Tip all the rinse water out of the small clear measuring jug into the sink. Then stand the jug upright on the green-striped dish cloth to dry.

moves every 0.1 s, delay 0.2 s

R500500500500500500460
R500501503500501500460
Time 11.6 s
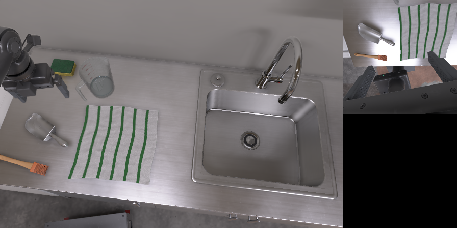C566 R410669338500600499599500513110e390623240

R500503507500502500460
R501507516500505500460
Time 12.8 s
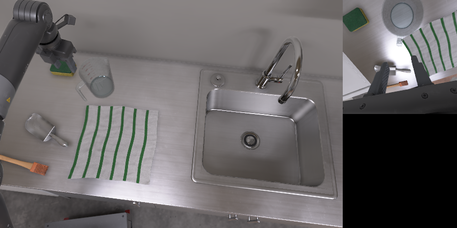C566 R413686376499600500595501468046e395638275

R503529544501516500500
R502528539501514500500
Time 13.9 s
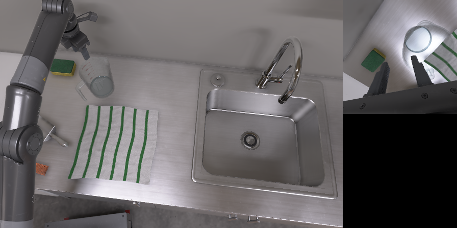C566 R415706403499600503577503437046e398667305

R500509498498500501500
R500517496495500501500
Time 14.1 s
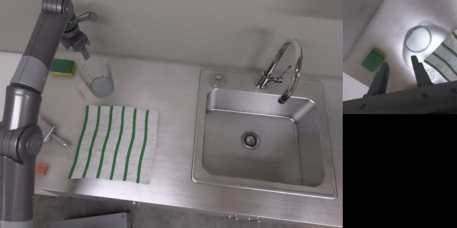C566 R415706403499600503577503437046e398666305

R500524495494500501500
R499530495493500501500
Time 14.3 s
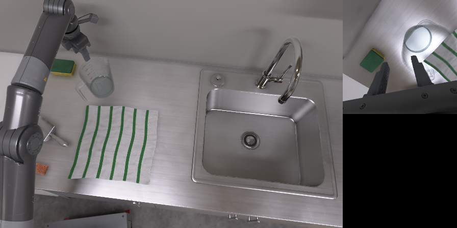C566 R415708403498600501577502437046e398667305

R499529494493500501500
R499527495493500501500
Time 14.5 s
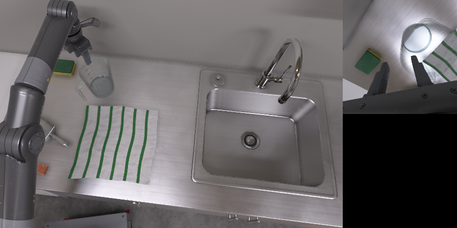C566 R415714402497600496577499437046e398668306

R500521496494500501470
R500515498496500501500
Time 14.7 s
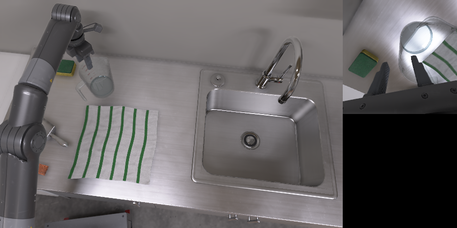C566 R414720400497600491577497437046e398670307

R500508499498500500500
hold
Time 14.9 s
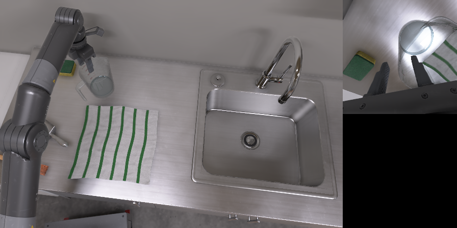C566 R415724400496599487577495437046e398673309

hold
hold
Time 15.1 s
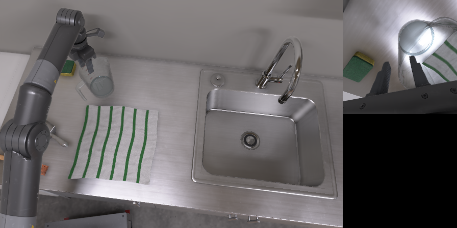C566 R414725400496599486577494437035e399674309

R500500500500500500478
hold
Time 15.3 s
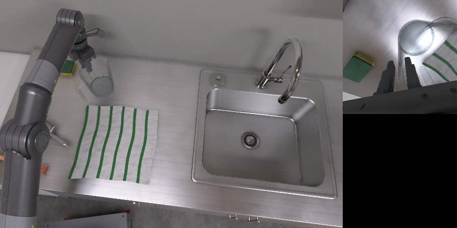C566 R414725400496599486577494437017e398674309

hold
hold
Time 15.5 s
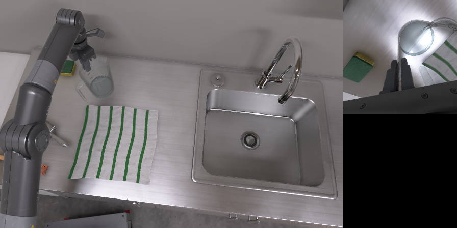C566 R414725400496599486577494437005e398674309

R500498500
R500494499
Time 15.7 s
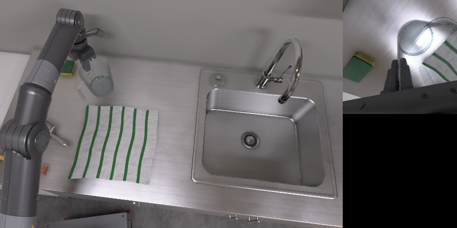C566 R414725400496599485577494437005e398674309

R502486498
R504476495
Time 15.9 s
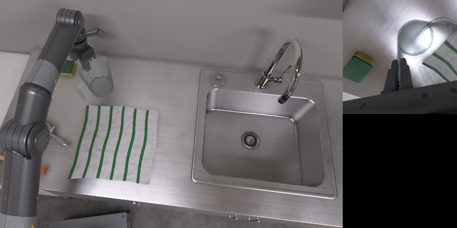C566 R414725400496599486577494437005e398674309

R508470492
R512469487
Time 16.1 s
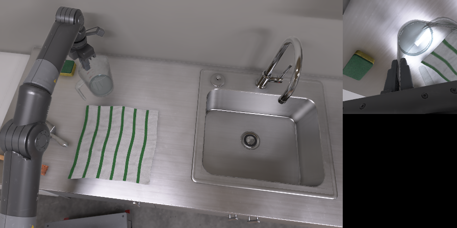C566 R415722399496599486577494437005e399674309

R514476486
R511485488
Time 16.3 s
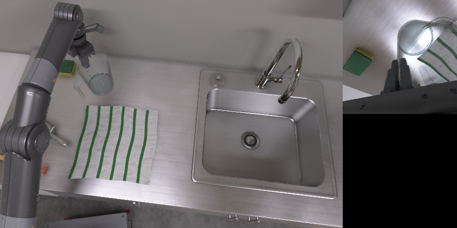C566 R417716397496599486577494437005e400672308

R506493493
hold
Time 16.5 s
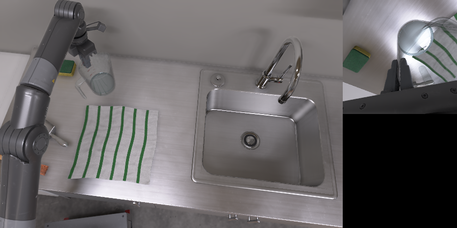C566 R420711395496599486577494437005e401669306

hold
hold
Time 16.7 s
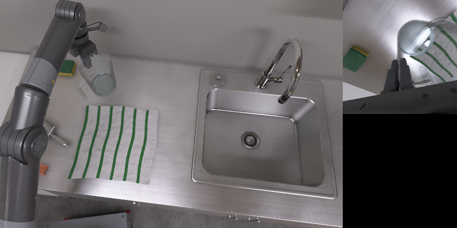C566 R420711393496599486577494437005e401667304

R504499497499499499500
R510499493499498499500
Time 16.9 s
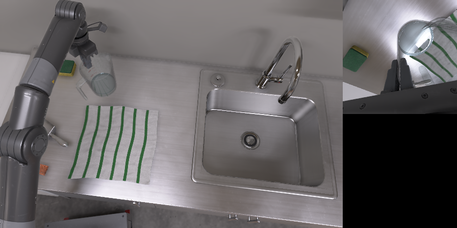C566 R420711393496599486577494437005e401667304

R521498485499496500500
R531498478500494500500
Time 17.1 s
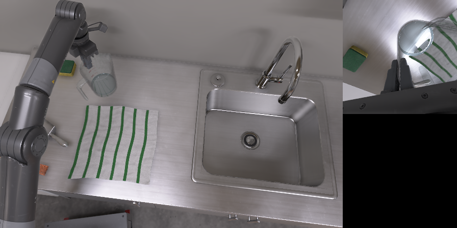C566 R421711393496599485578494438005e401667304

R541498472500493500500
R544498470499491499500
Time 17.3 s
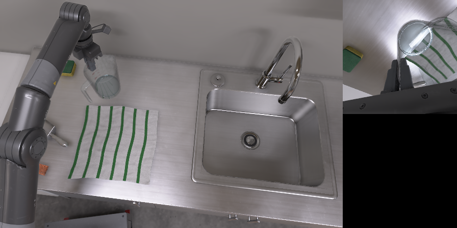C566 R426711389496599485580494440005e402664302

R547499468499491499500
R547499468499491499500
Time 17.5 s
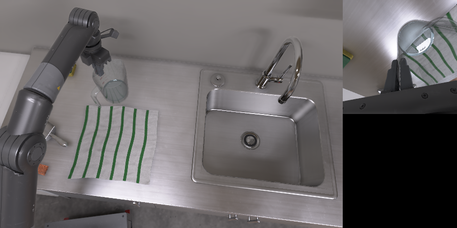C566 R435711383497599486583494445005e405659297

R548498467499491499500
R546498468499490500500
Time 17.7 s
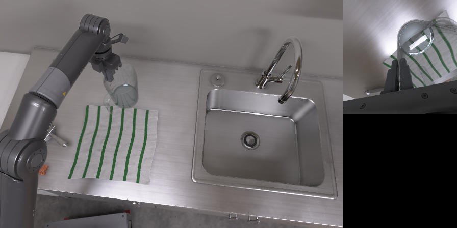C566 R445711377498599485587494451005e408655293

R547498468499490500500
R547499468499491499500
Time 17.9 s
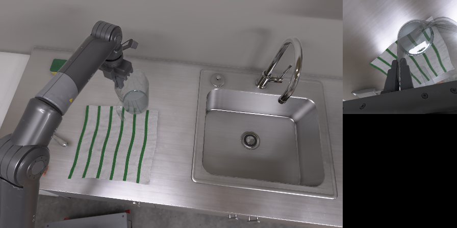C566 R455711370500599485590494457005e411652289

R547499468500491499500
R547498467500491499500
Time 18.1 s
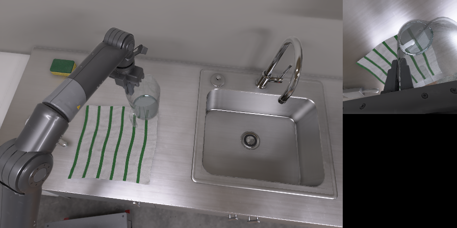C566 R464711363500599485593494464005e415649285

R548499467499491499500
R548498468499490499500
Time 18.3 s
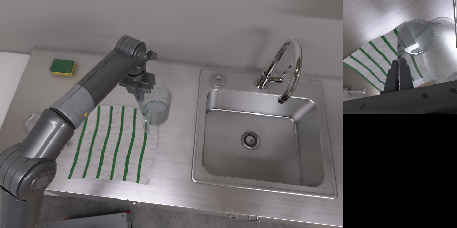C566 R474711357501599485595494470005e418648281

R548498468499490499500
R548498467500491499500
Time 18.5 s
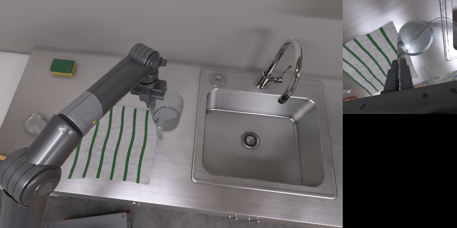C566 R484711350503599485597494477005e422647278

R548499468500491500500
R549499467499491500500
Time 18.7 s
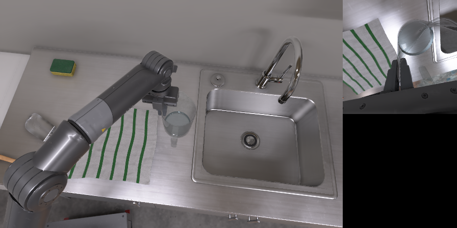C566 R494710343504599485599494484005e426647276

R548500468498491499500
R548499467498491499500
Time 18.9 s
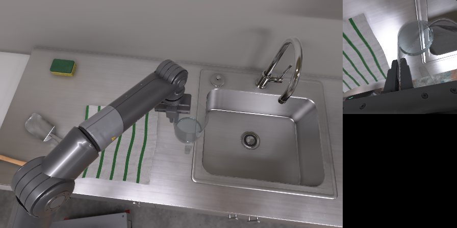C566 R504710336504599486599495491005e430647273

R548498466495491499500
R548496465491491499500
